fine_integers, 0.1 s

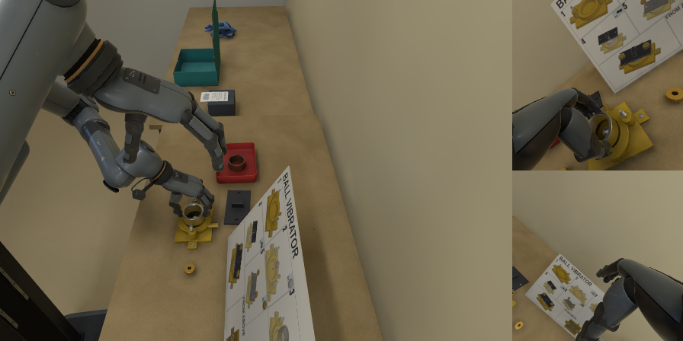R 483 -148 473, 0 0 -100, 100 0 0, 96, tips 17 -13 122, 29 106 123, 6 107 125, -18 107 121. L 453 108 55, 0 -1 -100, -100 1 0, 51, tips 17 -13 124, 27 -81 125, 6 -81 125, -14 -43 56. Base. Camera 552 -531 778, 9 73 -68, 99 -13 -1
48304,-14811,47341,-22213,-22211,4,9600,1685,-1273,12193,2906,10597,12349,560,10700,12461,-1797,10679,12108,45348,10840,5530,22112,-22300,111,5098,1734,-1337,12376,2666,-8098,12459,560,-8072,12484,-1355,-4273,5643,0,0,0

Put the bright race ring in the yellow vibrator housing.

48288,-14817,47347,-22217,-22210,-7,9600,1682,-1267,12195,2905,10593,12350,560,10697,12462,-1797,10676,12109,45361,10836,5017,22104,-22305,124,3624,2044,-4828,11482,2473,-6269,12166,560,-6244,11969,-1347,-4282,5645,4,0,2
